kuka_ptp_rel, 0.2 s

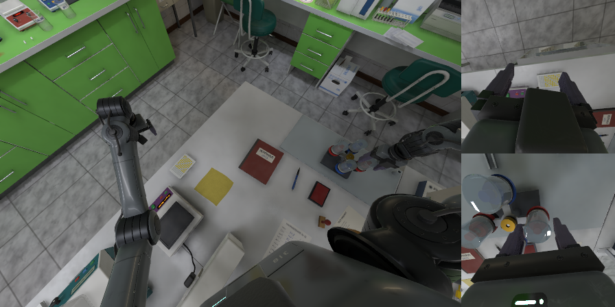R joints 54 121 -104 102 -41 9 -43, 73 -682 144, 1 0 -100, -90 -43 0, 59. L joints 45 -4 -15 67 0 -105 15, 662 146 228, 14 10 -99, 4 -99 -10, 94. Torso joints 468. Camera 208 -28 815, 31 -18 -93, -50 -86 0

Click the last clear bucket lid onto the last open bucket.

R: PTP_REL {A1 -0.02, A2 0.04, A3 0.05, A4 0.05, A5 -0.03, A6 0.00, A7 0.01}
